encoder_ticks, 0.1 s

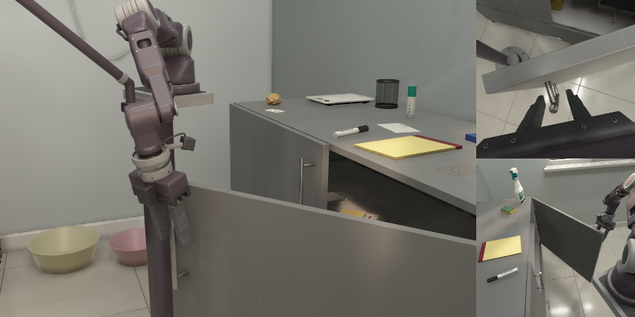R joints 45 76 26 68 -19 51 -125, 499 -251 760, -6 25 -97, 97 23 0, 45. Camera 1317 -717 1168, -77 59 -26, 61 79 -1
2561,2914,2339,2822,1828,2631,623,45

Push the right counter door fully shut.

2561,2915,2339,2821,1828,2631,623,5
